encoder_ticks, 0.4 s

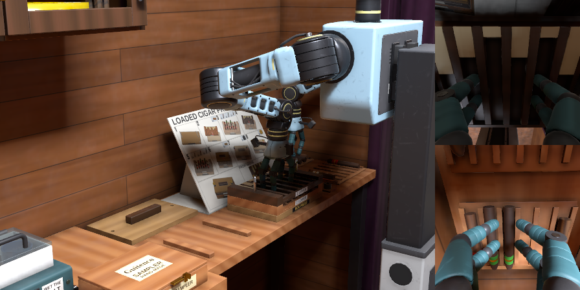R joints 72 57 -102 65 92 -61 -81, 504 -442 41, 0 0 -100, 1 100 0, 24, tips 19 -20 131, 19 20 131, -19 20 131, -19 -20 131. L joints 74 6 -108 96 -108 73 5, 332 -53 59, -1 0 -100, -1 -100 0, 78, tips 19 45 131, 19 -49 131, -19 -49 131, -19 45 131. Torso joints 863. Base. Camera -542 1417 617, 58 -78 -25, -80 -60 -1
2867,2699,892,2788,3099,1349,1124,24,19,-20,131,19,20,131,-19,20,131,-19,-20,131,2888,2113,815,3138,814,2873,2102,78,19,45,131,19,-49,131,-19,-49,131,-19,45,131,863,0,0,2048

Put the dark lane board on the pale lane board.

2867,2699,892,2787,3099,1349,1124,24,19,-20,131,19,21,131,-19,20,131,-19,-21,131,2888,2111,815,3135,815,2874,2099,90,19,52,131,19,-54,131,-19,-52,131,-19,54,131,863,0,0,2048
